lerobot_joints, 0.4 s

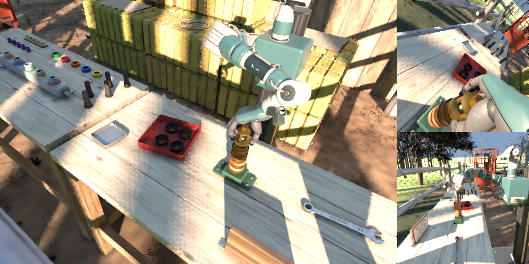R joints 114 -8 -105 70 100 -114 147, 522 97 184, -1 0 -100, 21 -98 0, 44, tips 16 18 124, 22 77 125, 4 77 126, -12 70 122, -28 72 109. Torso joints 584. Base. Camera 1126 300 731, -65 -40 -65, -56 83 5
{"j1.pos": 113.8, "j2.pos": -7.5, "j3.pos": -105.4, "j4.pos": 69.9, "j5.pos": 99.6, "j6.pos": -113.9, "j7.pos": 146.9, "grip.pos": 46, "thumb_x.pos": 16.5, "thumb_y.pos": 17.6, "thumb_z.pos": 124.3, "index_x.pos": 21.8, "index_y.pos": 77.0, "index_z.pos": 125.4, "middle_x.pos": 4.0, "middle_y.pos": 76.8, "middle_z.pos": 125.6, "ring_x.pos": -12.1, "ring_y.pos": 69.9, "ring_z.pos": 121.6, "little_x.pos": -27.9, "little_y.pos": 72.5, "little_z.pos": 109.2, "t1.pos": 584.1, "forward.pos": 0.0, "left.pos": 0.0, "turn_left.pos": 0.0}

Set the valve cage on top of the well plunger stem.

{"j1.pos": 115.7, "j2.pos": 6.9, "j3.pos": -101.4, "j4.pos": 96.1, "j5.pos": 80.0, "j6.pos": -92.7, "j7.pos": 110.8, "grip.pos": 52, "thumb_x.pos": 15.5, "thumb_y.pos": 14.6, "thumb_z.pos": 124.3, "index_x.pos": 21.8, "index_y.pos": 78.9, "index_z.pos": 125.4, "middle_x.pos": 3.9, "middle_y.pos": 79.3, "middle_z.pos": 124.6, "ring_x.pos": -12.1, "ring_y.pos": 78.9, "ring_z.pos": 121.7, "little_x.pos": -27.9, "little_y.pos": 81.5, "little_z.pos": 109.2, "t1.pos": 583.7, "forward.pos": 0.1, "left.pos": 0.1, "turn_left.pos": 0.0}
